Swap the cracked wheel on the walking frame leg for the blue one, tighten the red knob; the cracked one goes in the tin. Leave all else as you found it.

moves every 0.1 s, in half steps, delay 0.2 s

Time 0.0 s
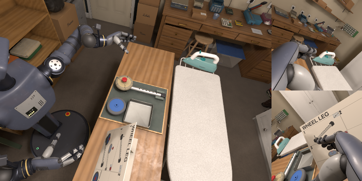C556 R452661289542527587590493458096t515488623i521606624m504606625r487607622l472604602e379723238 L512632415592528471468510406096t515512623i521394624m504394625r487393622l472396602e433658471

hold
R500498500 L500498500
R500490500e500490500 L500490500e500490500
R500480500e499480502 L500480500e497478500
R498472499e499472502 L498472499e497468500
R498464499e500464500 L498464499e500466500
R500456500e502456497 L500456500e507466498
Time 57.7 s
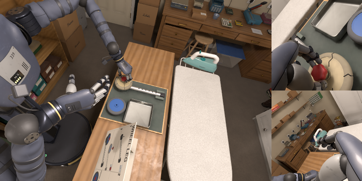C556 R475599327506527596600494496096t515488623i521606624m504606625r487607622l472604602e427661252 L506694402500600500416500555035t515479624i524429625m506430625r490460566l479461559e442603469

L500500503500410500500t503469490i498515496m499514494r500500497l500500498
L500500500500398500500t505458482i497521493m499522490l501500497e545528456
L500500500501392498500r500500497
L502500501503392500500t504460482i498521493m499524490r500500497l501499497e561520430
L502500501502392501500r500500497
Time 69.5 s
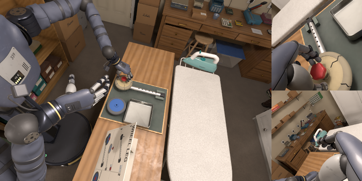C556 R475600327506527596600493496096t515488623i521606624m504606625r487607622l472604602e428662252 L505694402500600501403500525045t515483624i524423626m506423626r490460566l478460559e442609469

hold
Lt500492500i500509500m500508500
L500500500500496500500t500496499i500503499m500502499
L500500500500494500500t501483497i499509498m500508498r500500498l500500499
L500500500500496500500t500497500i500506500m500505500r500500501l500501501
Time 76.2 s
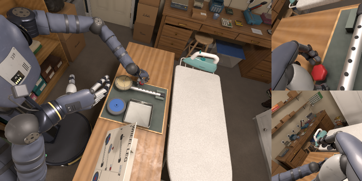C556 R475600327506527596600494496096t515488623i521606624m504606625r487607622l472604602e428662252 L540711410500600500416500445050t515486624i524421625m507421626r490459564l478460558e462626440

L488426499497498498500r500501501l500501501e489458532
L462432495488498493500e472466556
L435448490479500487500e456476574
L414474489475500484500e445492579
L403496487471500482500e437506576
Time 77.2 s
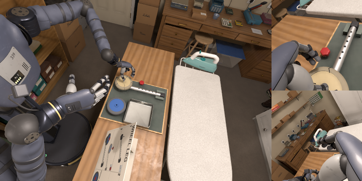C556 R475600327505527596600494496096t515488623i521606624m504606625r487607622l472604602e427661252 L511691404521593470417501444050t515486624i523421625m507421626r490460566l478461559e443617468

hold
hold
L501500498500500500500
hold
Li500499500
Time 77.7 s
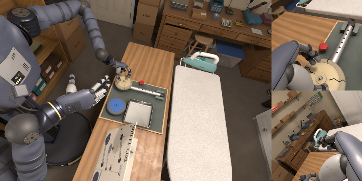C556 R475600327506527596600494496096t515488623i521606624m504606625r487607622l472604602e428662252 L506691402524590465417500444050t515486624i524421625m507421626r490460566l478461559e438618471

Lt500506501i500492500m500496500r500500501
Lt499522500i500474496m499483498r499500512l501501505
Lt500539491i498463489m499466492r497477541l499493530
Lt499540484i497464486m498460487r496434545l494459545
Lt500529483i498475487m498467485r498414522l488422524
Lt500513490i499486491r500440500l490426496
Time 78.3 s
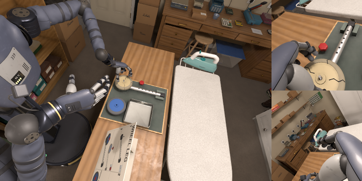C556 R475600327506527596600494496096t515488623i521606624m504606625r487607622l472604602e428662252 L506691402524590465417500444093t515508624i523396621m506403623r489459584l480463570e438619471

Lt501505495i500494495l496459482
Lt501501498r501489494l502488490
L500504500t500497503i500504504m500504504r500497500l503497497
L500520500t500497502i500503502m500501501
L500536500t500487508i500508505m500504502
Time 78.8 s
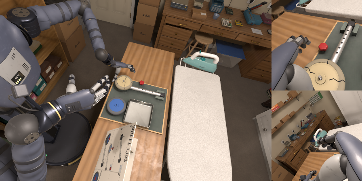C556 R475600327506527596600494496096t515488623i521606624m504606625r487607622l472604602e428662252 L506691402524590465417500444096t515536607i521370607m504370609r487375608l468380589e438619471

L500546500t500496502i500503502m500501501
L500550500t500490506i500507504m500504502
L500542500t500505498i500498499m500501501
L500530500t500500501i500501501m500501501
L500516500t500506496i500496498m500499500
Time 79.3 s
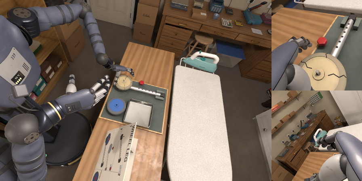C556 R475600327506527596600494496096t515488623i521606624m504606625r487607622l472604602e428662252 L506701402524590465417500444096t515527613i521378613m504374612r487374609l470379588e439623469

hold
Lt500504498
Lt500501500
Lt500498502i500504503m500504503r500504503l501504504
Lt500491506i500512509m500511509r500512509l501511510
Lt500488508i500512509m500511509l501511510
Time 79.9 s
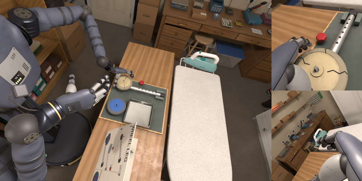C556 R475600327506527596600493496096t515488623i521606624m504606625r487607622l472604602e428662252 L506705402524590465417500444096t515532611i521375611m504375612r487374609l470379588e440626468

Lt500492505i500513508m500512508r500512508l501510508
Lt500497501i500504501m500500499r500503502l500502502
Lt500499499
Lt500497501
Lt500491504i499508504m500504502r500505502l500504503
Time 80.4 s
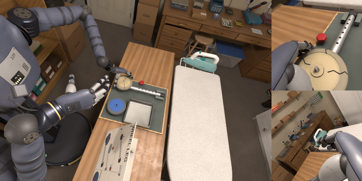C556 R475600327506527596600493496096t515488623i521606624m504606625r487607622l472604602e428662252 L506705402524590465417500444096t515527615i521384619m504387622r487389619l472392600e440626469

Li499509505m500506503
Lt501492503i499510505
Lt500492503i499512505r501501500
Lt499492503r501502501
L501498498t498491503i500513505m500504501
